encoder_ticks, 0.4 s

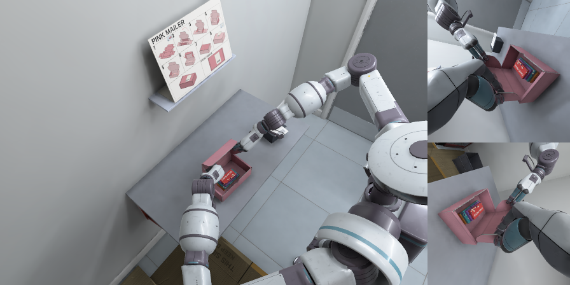R joints 107 51 -116 117 53 -21 -17, 664 -78 1037, 64 4 -77, -5 100 1, 0, tips 22 48 152, 30 65 153, 6 69 153. L joints 74 60 -75 113 80 -36 -61, 673 152 1030, 63 -7 -77, 11 99 0, 0, tips 23 -47 152, 31 -64 153, 6 -67 153. Torso joints 549. Base. Camera 167 591 2212, 42 -41 -81, -75 -66 -5
3269,2631,731,3379,2648,1814,1860,0,22,48,152,30,65,153,6,69,153,2891,2730,1198,3338,2962,1643,1351,0,23,-47,152,31,-64,153,6,-67,153,549,0,0,2048

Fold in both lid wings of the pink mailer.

3103,2610,896,3446,2308,1541,2210,0,24,71,143,29,51,147,6,61,149,2788,2695,1271,3428,2508,1563,1819,0,24,-68,143,30,-51,147,7,-60,150,549,0,0,2048
